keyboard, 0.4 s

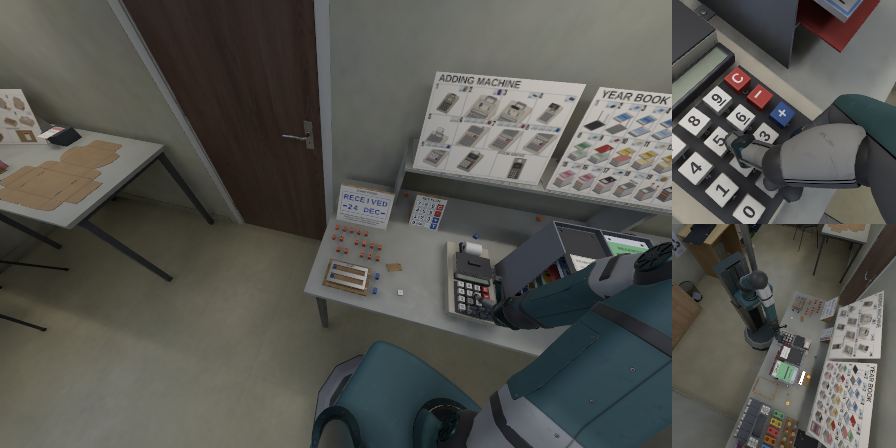R 469 793 215, -42 85 32, 87 48 -12, 0, tips 64 44 113, 20 40 117, 5 37 105. Base. Camera 850, 0 81 59, 100 0 0

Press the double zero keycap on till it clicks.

> a56 r39 w17 k3 j5
